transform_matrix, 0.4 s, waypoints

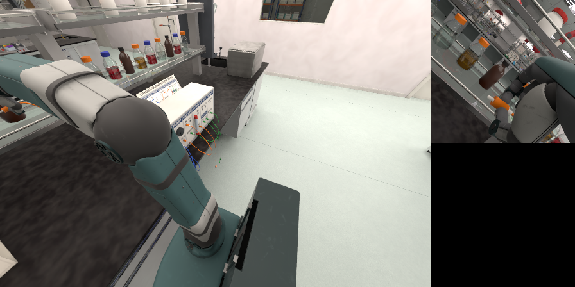R 694 5 1317, 43 -2 -90, 90 1 43, 0, tips 17 36 105, 19 57 107, 7 45 63. Base. Head -66 46. Camera -27 99 1559, 29 -64 -72, -91 -41 0
matrix: 0.000 0.902 0.431 0.694 1.000 0.012 -0.025 0.005 -0.027 0.431 -0.902 1.317; gripper: 0.000; thumb: 0.017 0.036 0.105; index: 0.019 0.057 0.107; middle: 0.007 0.045 0.063
base: 0.000 0.000 0.000
head: -1.149 0.798

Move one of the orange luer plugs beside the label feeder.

matrix: -0.025 0.950 0.312 0.619 0.997 0.048 -0.066 -0.007 -0.078 0.310 -0.948 1.314; thumb: 0.021 0.052 0.097; index: 0.023 0.040 0.096
base: 0.000 0.000 -0.001
head: -1.147 0.798
